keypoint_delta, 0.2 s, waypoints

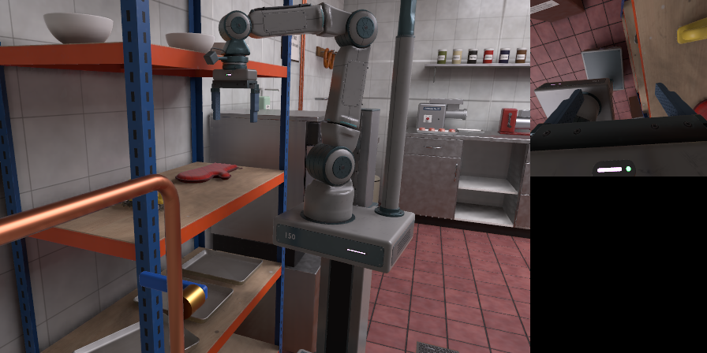R -79 74 1040, 0 100 0, -85 0 53, 110. Camera 1355, 0 22 98, 100 -2 0

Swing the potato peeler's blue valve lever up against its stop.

hold
